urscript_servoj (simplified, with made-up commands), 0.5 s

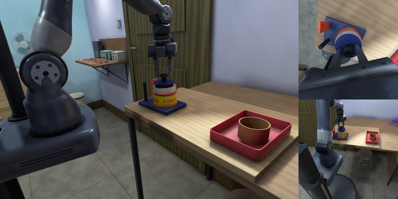R joints -8 29 92 0 59 139, 478 59 967, 0 0 -100, 75 -66 0, 41. Torso joints 500. Base. Camera 118 -603 1134, 37 86 -34, 90 -42 -8
servoj([-0.1361, 0.5006, 1.6093, 0.0058, 1.0323, 2.4267])
rq_move(159)
set_torso([0.500])
set_base([0.000, 0.000, 0.0000])

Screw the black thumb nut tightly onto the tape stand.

servoj([-0.1375, 0.4982, 1.6122, 0.0032, 1.0279, 1.3636])
set_base([0.000, 0.000, 0.0001])
